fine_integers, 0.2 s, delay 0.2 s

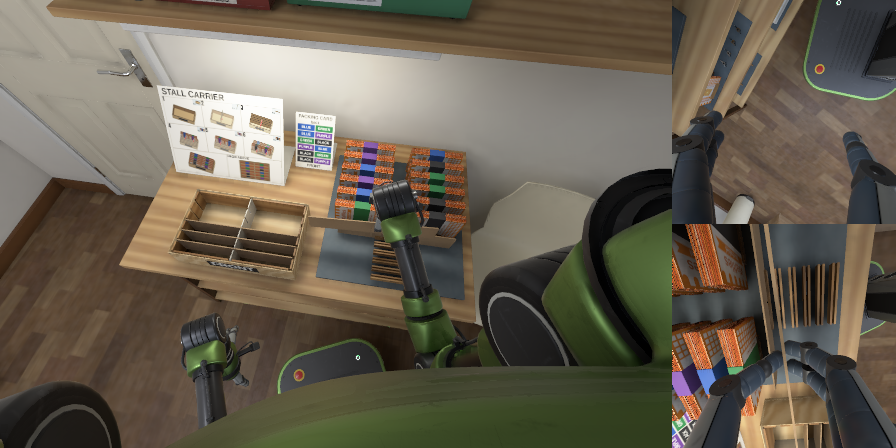R 436 -243 169, -1 0 -100, -91 41 0, 0, tips 0 -8 145, 12 8 147, -12 9 146. L 223 236 -14, 17 2 -98, -98 -10 -17, 126, tips 0 75 145, 12 -74 147, -12 -74 147. Base. Head -15 62. Camera 93 -17 904, 45 -12 -88, -26 -97 0
43649,-24328,16925,17094,-26279,-14,0,0,-751,14534,1151,767,14657,-1152,850,14642,22320,23589,-1367,-22297,20162,-1735,12610,0,7518,14543,1151,-7407,14654,-1151,-7408,14654,0,0,0,-2631,10852

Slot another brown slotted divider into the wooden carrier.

48654,-13123,17019,16946,-26311,-271,24,0,58,14190,1151,157,14376,-1151,319,14431,22343,23602,-1379,-22299,20163,-1752,12610,0,7519,14542,1152,-7410,14652,-1151,-7410,14652,9,11,1,-2629,10851
